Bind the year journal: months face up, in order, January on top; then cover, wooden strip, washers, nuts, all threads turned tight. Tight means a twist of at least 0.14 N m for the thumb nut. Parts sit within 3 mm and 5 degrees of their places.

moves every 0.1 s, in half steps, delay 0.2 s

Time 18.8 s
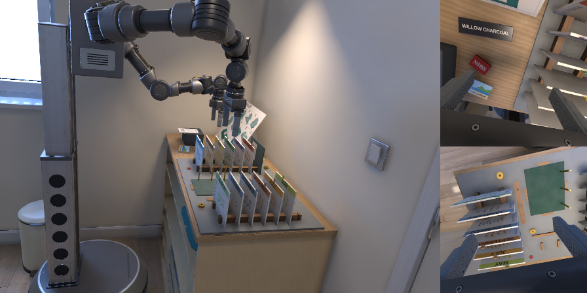C519 R516587541500600500473500596110e489494493 L506616670500600500527500404110e431579661

hold
B500500498
B500500492
B500500483
B500500475
R499500496 L501498496 B499500467
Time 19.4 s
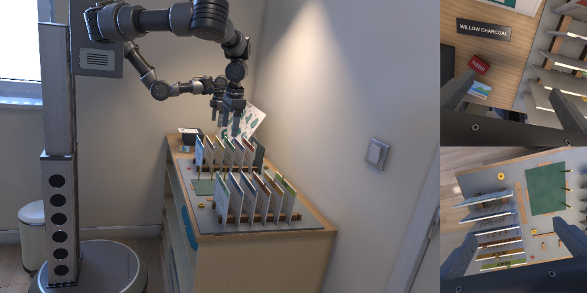C519 R515587540500600500475500597110e489494492 L507616668500600500525500403110e432579660

B499500459
R499500496 B499500453
L499500498 B500500447
B499500441
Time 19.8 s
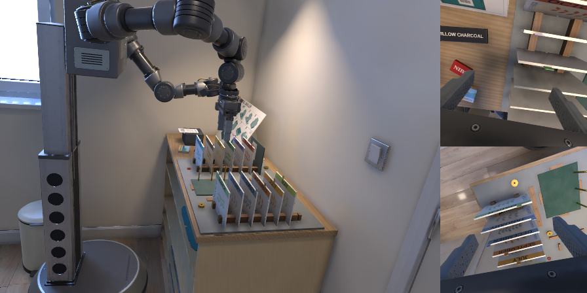C519 R509587524500600500485500599110e478494481 L515616652500600500515500401110e438578654

B499500434
R497500499 B499500430
B499500426
R497498497 L499498498 B499500422
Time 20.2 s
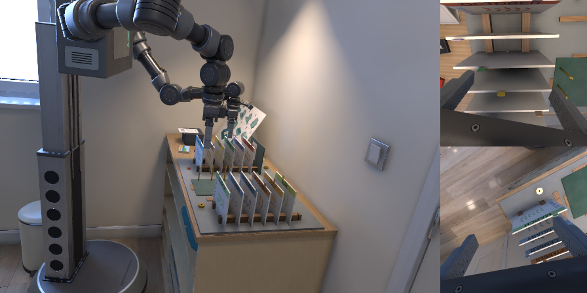C519 R494587499500600500504500600110e457494463 L524616624500600500496500400110e448578641

B499500419
B499500418
L498500501 B499500417
B499500416
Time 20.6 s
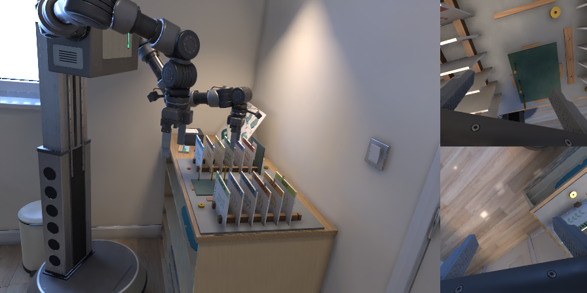C519 R469587472500600500527500596110e425494446 L527616587500600500473500404110e458578621

B499500417
B499500418
B499500421
B499500425
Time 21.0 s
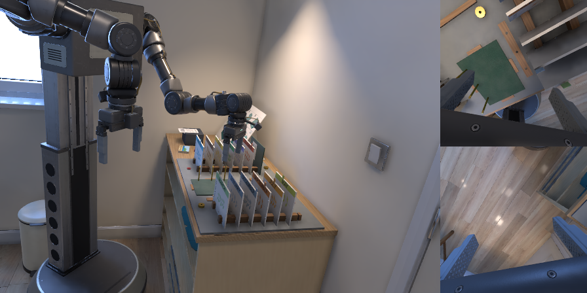C519 R436587451500600500550500586110e387494436 L521616547500600500450500414110e463578598

B499500428
B499500433
R501500502 B499500439
L501500502 B499500444
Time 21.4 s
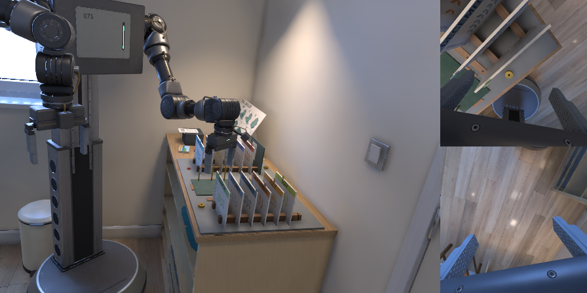C519 R402587439500600500568500573110e351494436 L507616514500600500432500427110e462578576

B499500450
R503498501 L501500504 B499500458
B499500465
B500500472
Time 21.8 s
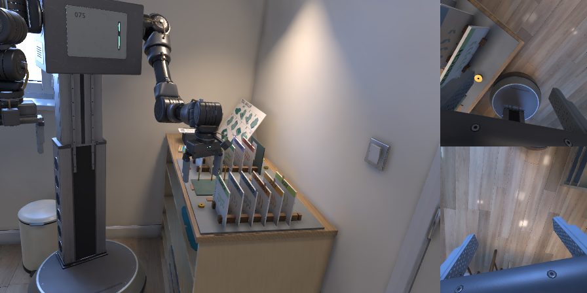C519 R377587436500600500579500561110e324494442 L493616493500600500421500439110e458578560

R503500501 L503500501 B500500480
R504500501 B500500488
R504500501 L504500501 B501500496
B508500499
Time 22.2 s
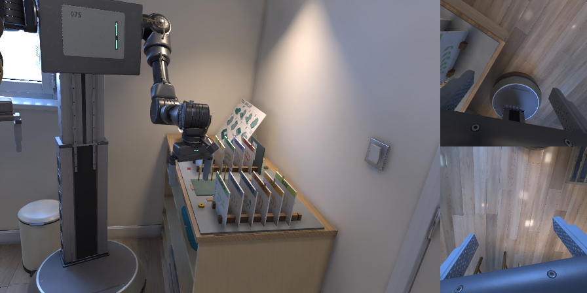C519 R366587436500600500584500555110e312494446 L486616484500600500417500445110e454579553

L503500501 B519500500
B532500500
B543500499
B551500499
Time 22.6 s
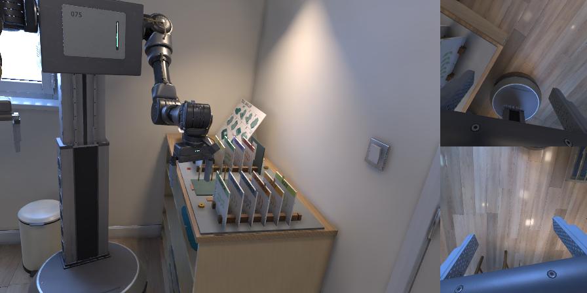C519 R368586433500600500584500554110e313494444 L487615480500600499416500446110e456578549

B557500498
B560500498
B561500498
B560500498
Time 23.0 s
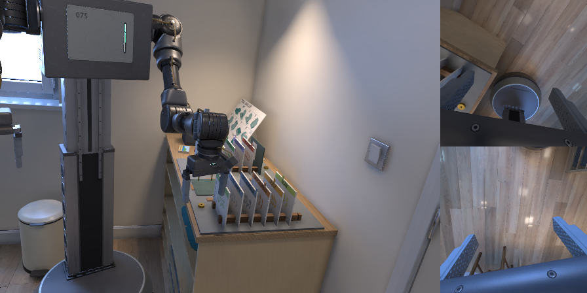C519 R380587412500600500584500554110e324494426 L500616459500600500416500446110e468579531

B556500498
B549500498
B540500498
B530500499
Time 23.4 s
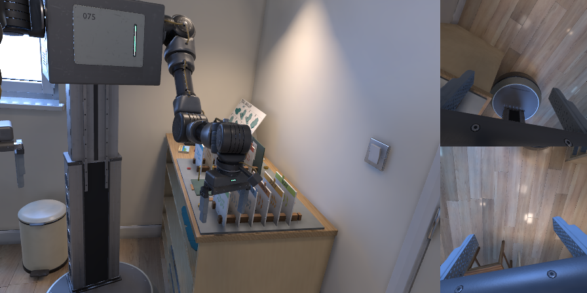C519 R393587390500600500585500553110e337494405 L513616437500600500415500447110e481578509

B518500499
B507500500
B500500504
B499500511
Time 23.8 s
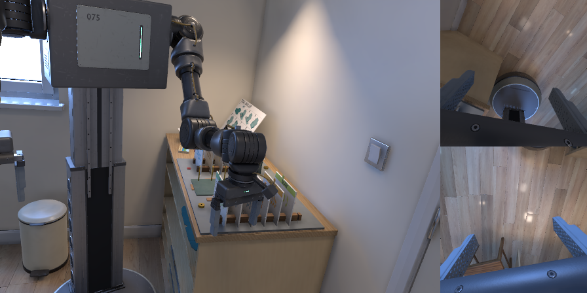C519 R398587381500600500585500553110e343494393 L519617427500600500415500447110e488578497

B500500518
B500500524
R508502497 L506504498 B500500530
B500500536
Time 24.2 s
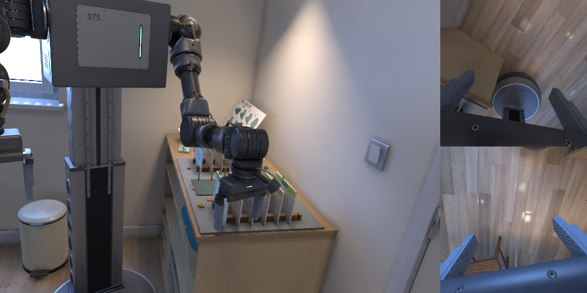C519 R403587382500600500583500556110e347494392 L522616432500600500417500444110e489578499

L499498504 B500500542
L499498504 B500500548
B500500553
L503500501 B500500558
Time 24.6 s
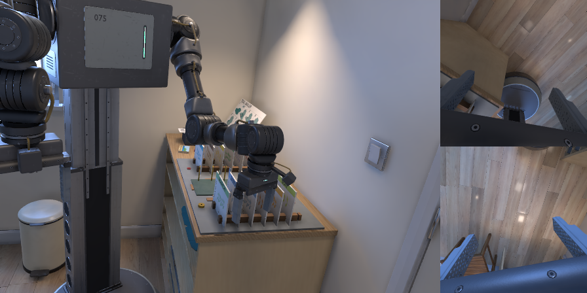C519 R419587382500600500577500564110e363494387 L532616444500600500423500436110e493579509

R504500501 B500500562
B499500566
B499500571
B500500575
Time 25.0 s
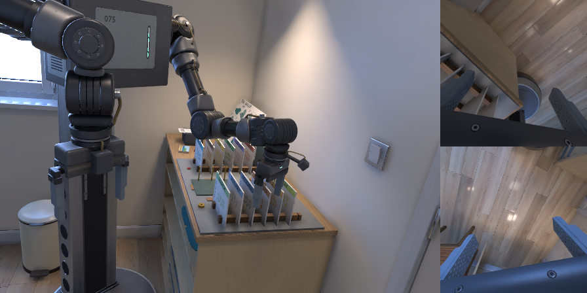C519 R449587389500600500563500578110e389494382 L547616471500600500437500422110e496579525

B500500577
L501500502 B500500579
L501500502 B500500582
B500500583
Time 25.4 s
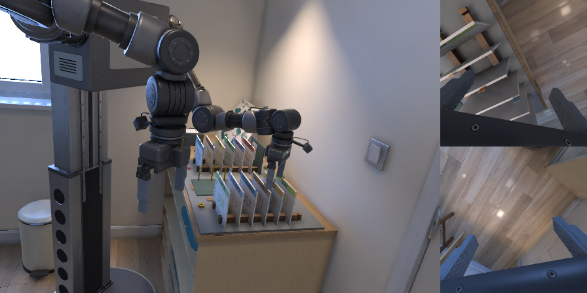C519 R476587401500600500547500588110e423494384 L557616501500600500453500411110e496579546

B500500585
B500500587
B500500585
B499500585
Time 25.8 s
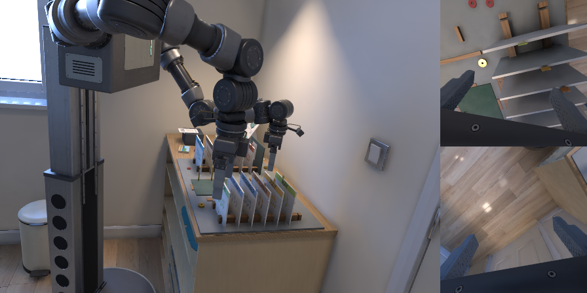C519 R511587427500600500520500598110e461494394 L560616547500600500480500402110e490579569

R500500500 B499500584
B500500582
B500500580
B500500578
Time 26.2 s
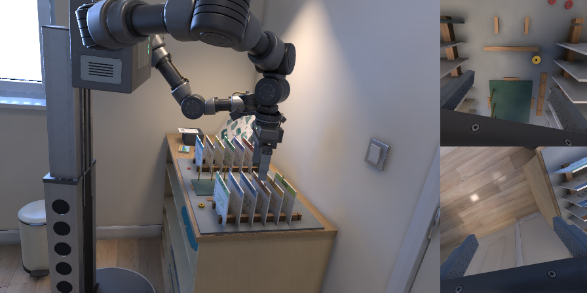C519 R535587459500600500494500600110e495494414 L552616587500600500506500400110e479579591

B500500576
B500500572
B500500569
B500500565
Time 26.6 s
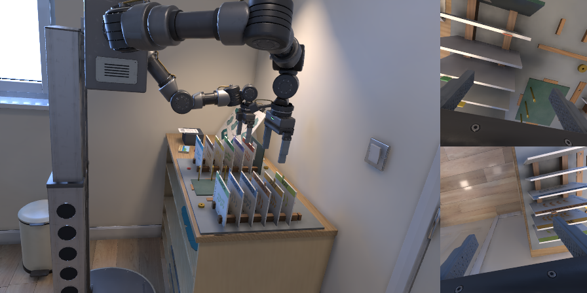C519 R550587492500600500471500596110e521494439 L536616620500600500529500404110e464579607

L499500498 B500500560
R499500498 B500500555
B500500550
R499500496 B500500545
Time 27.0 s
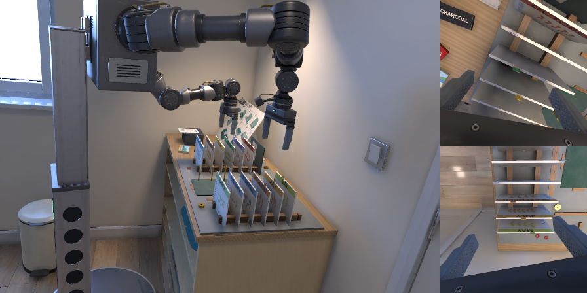C519 R555587521500600500453500588110e538494465 L518616644500600500547500412110e448579618

B500500539
R499498498 L501498497 B500500533
B499500526
B499500520
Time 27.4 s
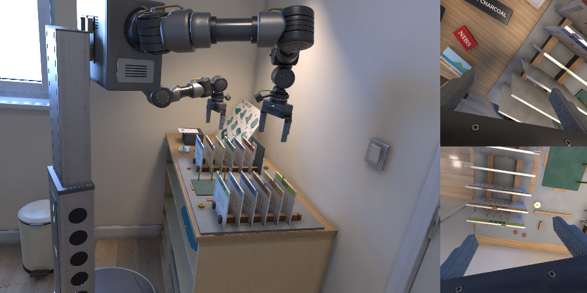C519 R556587541500600500442500582110e547494484 L503616658500600500558500418110e436579624

R499500496 B500500514
R501500496 L501500497 B501500507
hold
L502500499
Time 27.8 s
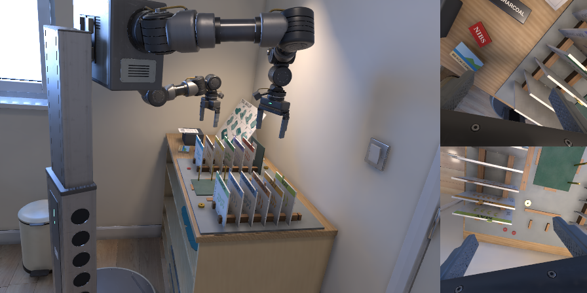C519 R555587549500600500438500578110e549494493 L496616663500600500562500422110e431579626

hold
hold
hold
hold
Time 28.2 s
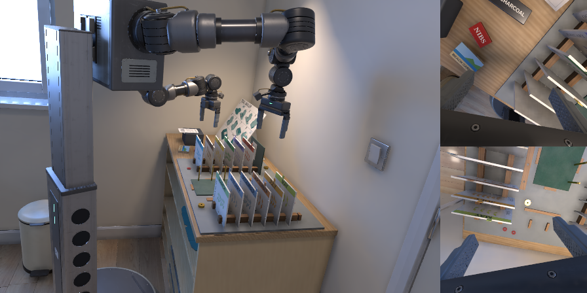C519 R555587549500600500438500578110e550494494 L496616663500600500562500422110e431579626

hold
hold
R500506500e500508500 L500506500e500508500
R500518500e500520500 L500518500e500520500
R500534500e500532500 L500534500e500534500
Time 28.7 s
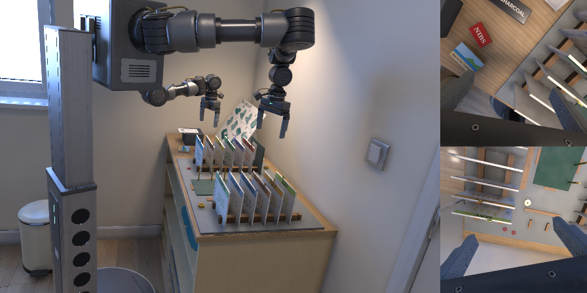C519 R555587549500600500438500578110e550494494 L496616663500600500562500422110e431579626

R500544500e500542500 L500544500e500542500
R500552500e501550502 L500554500e497546499
R500550500e501548502 L500552500e498544501
R498546501e500546500 L500546500e500542500
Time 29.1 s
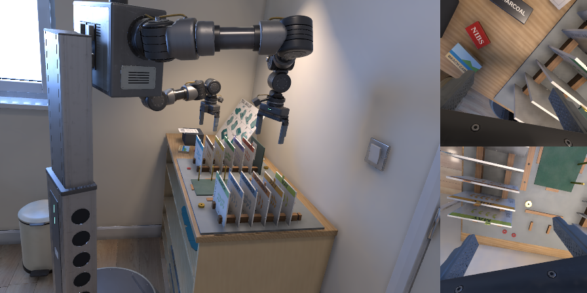C519 R555592549500600500438500578110e550500494 L496622663500600500562500422110e431585626

R500544500e500544500 L496552499e496544501
R503542503e500542500 L494566500e492548503
R506546506e500542500 L494584500e489550506
R510546509e500542500 L494598500e486550509
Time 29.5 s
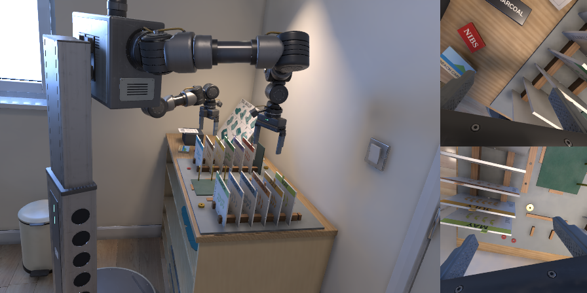C519 R554604548500600500438500578110e550510494 L497628663505600499562496422110e432593625

R510494509e499496496 L509508507499500503500e503504501
R513476512e499472498 Le494482506
R510488511
hold
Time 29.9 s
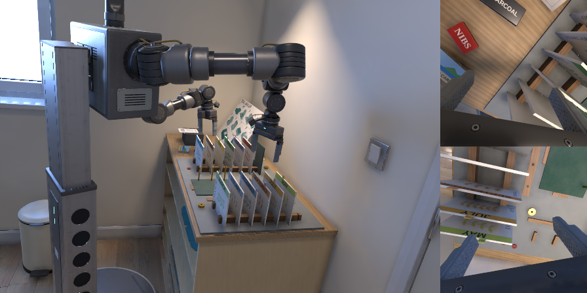C519 R554609548500600500438500578110e550516493 L497630663513599491563484424110e434599622

L489508498
hold
hold
hold
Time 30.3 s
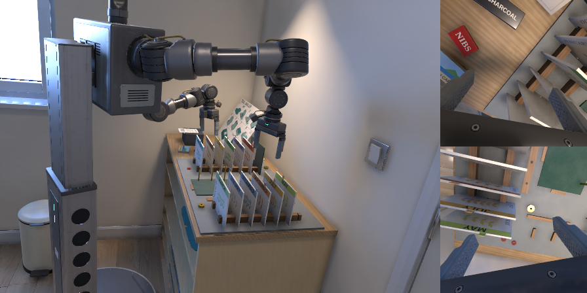C519 R555607548500600500438500578110e550514494 L498629664511599495562489423110e433597624

hold
Le502498499
hold
Le506496498
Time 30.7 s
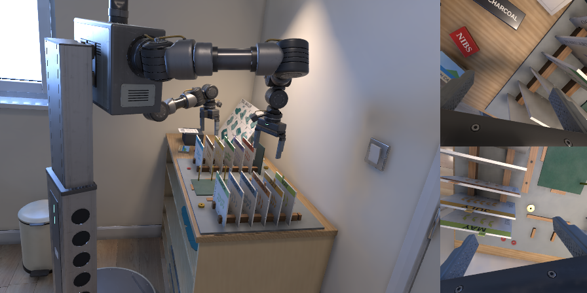C519 R555607549500600500438500578110e550514494 L499629665510599495562490422110e433596624

L499506503
L498494501
L497480503505500502500
L500500500500500500500
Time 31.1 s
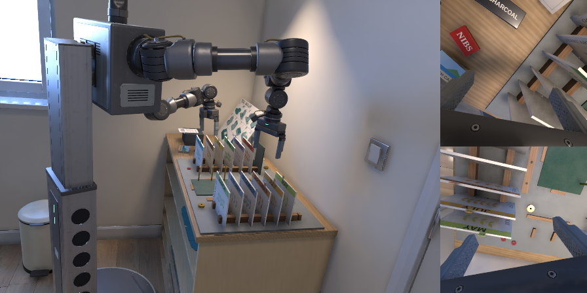C519 R555607549500600500438500578110e550514494 L498629664510599494562489422110e435595623

hold
hold
hold
hold
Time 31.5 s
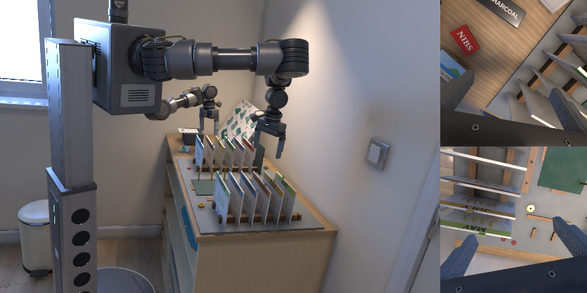C519 R555607549500600500438500578110e550514494 L498629664509599494562490422110e435595623

L499496503501500497500
L502478516507496491500
L504458535513492483500
L497442552519488476500
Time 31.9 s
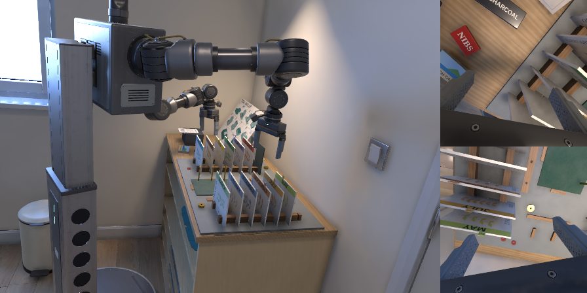C519 R555607549500600500438500578110e550514494 L498628665510599495562490422110e435595623

L486434562524486472500
L471428569528484471500
L459424572532482470500
L447418567534482469500
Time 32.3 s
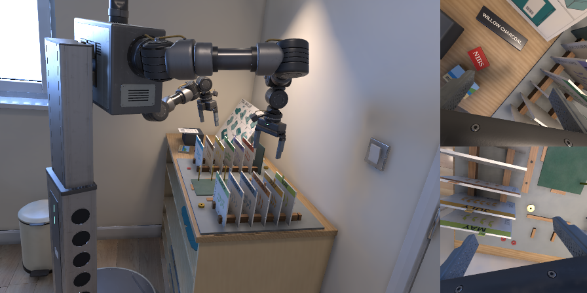C519 R555607549500600500438500578110e550514494 L497617675526596510566490426110e432597624

L439414562534484471500
L434408553535486473500
L430408542536486475500e464520506
L433414528534488477500e467518503
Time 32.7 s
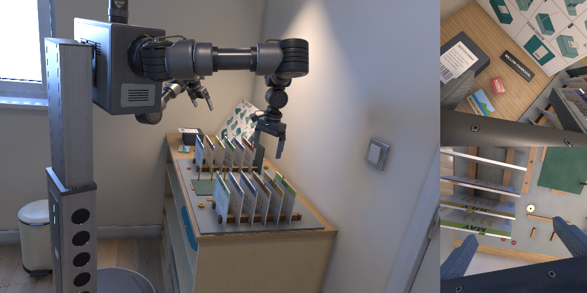C519 R555607549500600500438500578110e550514494 L487599689543583536573491432110e424602626

L438416517533490480500
L446428508528494484500
L454440501524496485500
L470458498518496490500
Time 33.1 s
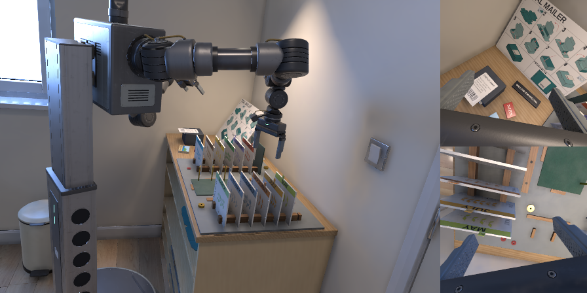C519 R555607549500600500438500578110e550514494 L472580696552562559578495437110e417606627

L480474498511498496500
hold
L498498501
hold
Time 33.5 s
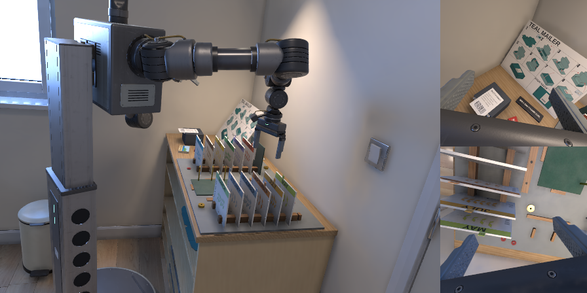C519 R555607549500600500438500578110e550514494 L465570696554549568579498439110e414608626

hold
hold
R500498500 L498504501
Re499504498 L500512500e499512498
Re499508496 L500522500e502522499
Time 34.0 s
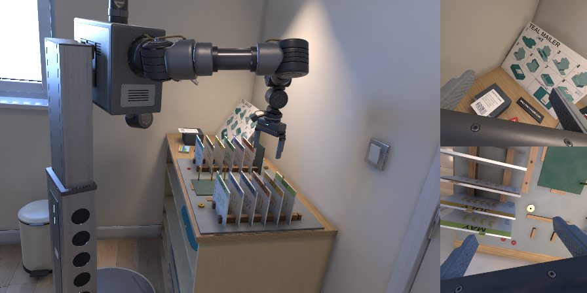C519 R555607549500600500438500578110e550514494 L465569696554549568579498439110e414608626

Re496512495 L500528500e503530501
Re496514495 L500532500e503534501
Re496516495 L500536500e502538499
Re496516495 L500536500e502538499
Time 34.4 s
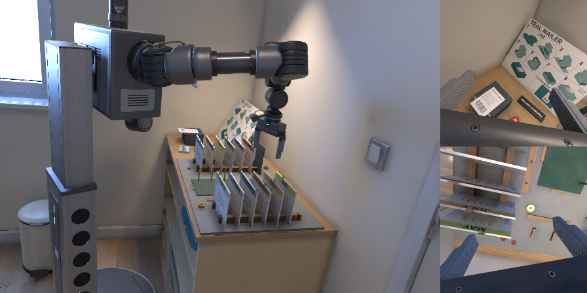C519 R556607549500600500438500578110e549515493 L465575696554549568579498439110e414612626

Re496514495 L500534500e500536500
Re497514497 L500532500e500532500
R500500500e497512497 L500526500e500528500
Re497508499 L500520500e502520499
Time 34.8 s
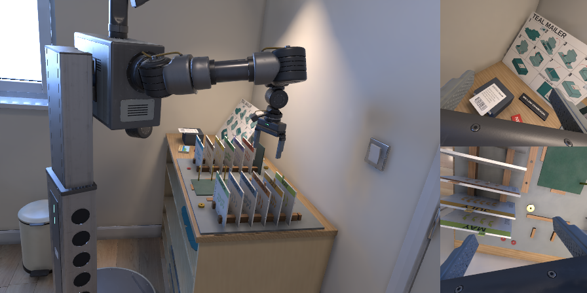C519 R555607549500600500438500578110e549519492 L465582696554549568579498439110e414620626

L498510501e500512500
Le499504498
L499500498
hold
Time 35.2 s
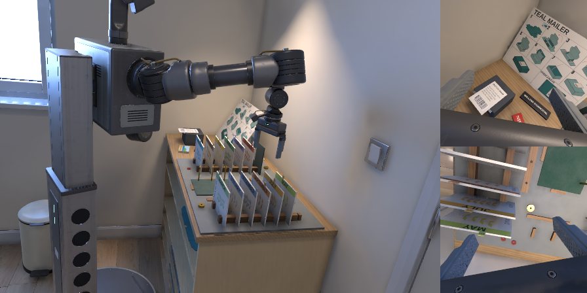C519 R555607549500600500438500578110e548521491 L465586696554549568579498438110e414624626

hold
hold
R505504490520486497460e496506440
R510506480543472495460e488526375
R513506466561462491460
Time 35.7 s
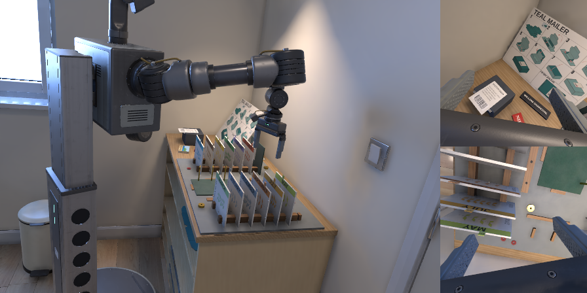C519 R555607549500600500438500578110e548521491 L465586696554549568579498439110e414624626

R514502457569458486500
R510498450574458482500
R504492446576458475500
R499488437576458469460
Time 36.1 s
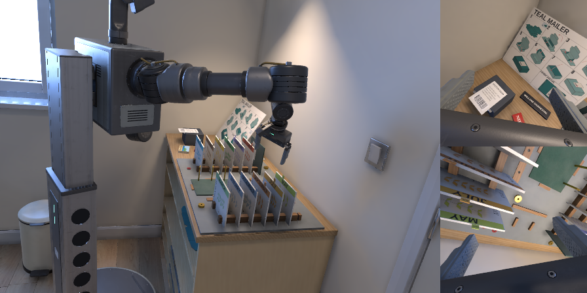C519 R558608543501592539420478555110e542531458 L465586695554549568579498438110e414624626

R494484424573458461460
R492482410570456452460
R486480401564454446473
R481482397555450440500e450514467
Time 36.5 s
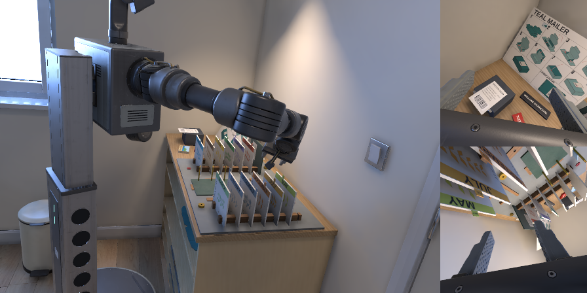C519 R558606530497559581403478513053e521545427 L465586696554549568579498439110e414624626

R476484396550450436500
R475484399546450431500
R473486406539454429500
R477490421531460432500
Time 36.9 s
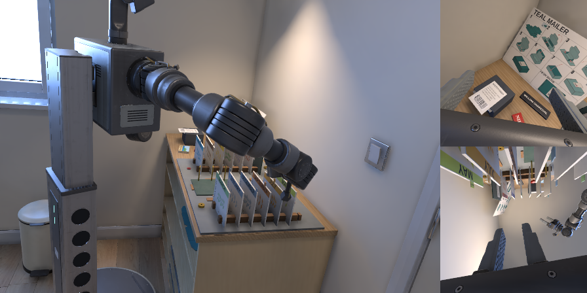C519 R555602508483525595405523477026e509548418 L465586695554549568579498439110e414624626

R481492439525466438500
R483494451523470439500
R484500461524474436500
R484504467524476436500
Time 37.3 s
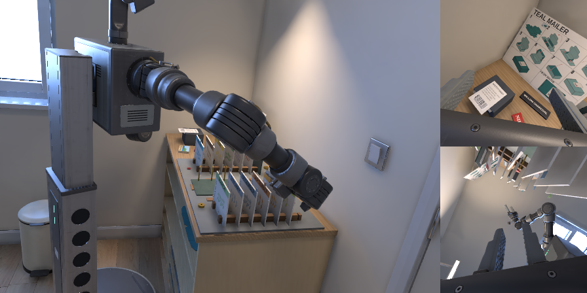C519 R550600490465516592438570464026e510545418 L465586695554549568579498439110e414624626

R489508474524478436500
R491512480524480434500
R491516482523480433500
R493522486526476429500
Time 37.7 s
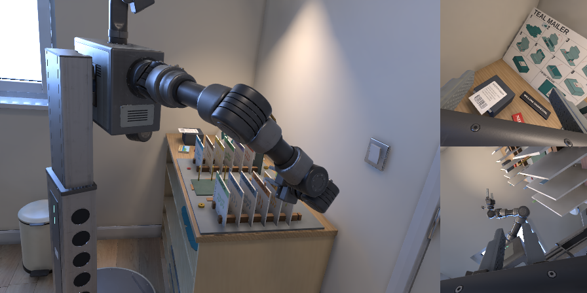C519 R547601483457519588485595472026e513541420 L465586695554549568579498439110e414624626

R495528491528474424500
R498538501529474420500
R501544508528476418500e516492516
R502554523526480417500
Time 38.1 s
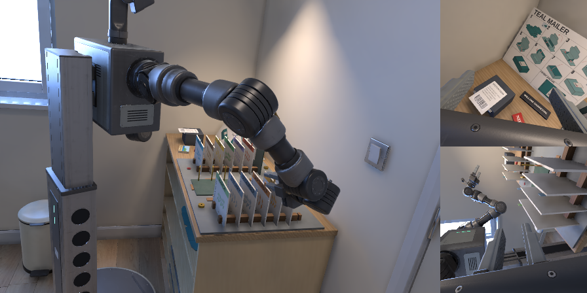C519 R546605480454526585539592494026e516538423 L465586696554549568579498439110e414624626

R500560536524484417500
R497568546525488421500
R499568551525494427500
R497564556526500436500 L500500500
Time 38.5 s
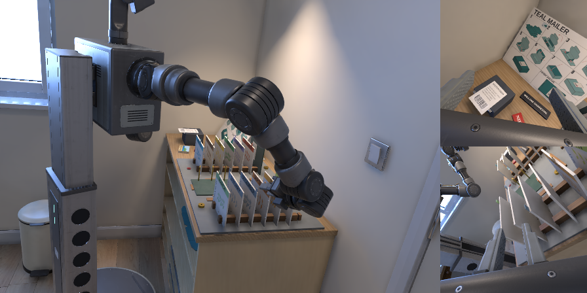C519 R546616485460536584584552518026e520538426 L465586696554549568579498439110e414625626

R493554560523504450500
R488540562512504473500
R487526560503502490500
R490516550
